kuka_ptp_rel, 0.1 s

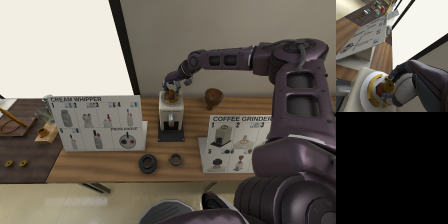R joints 103 53 -123 87 113 -33 -23, 560 -226 261, 0 -1 -100, 73 69 -1, 33, tips 13 17 104, 20 62 105, 5 62 105, -8 34 53, -18 33 48. Torso joints 728. Base. Head -22 51. Camera 121 -32 703, 58 -23 -78, -37 -93 0

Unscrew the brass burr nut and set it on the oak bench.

PTP_REL {A1 3.15, A2 -1.26, A3 -4.58, A4 2.87, A5 -11.01, A6 2.00, A7 17.88}
GRIP(32.7)
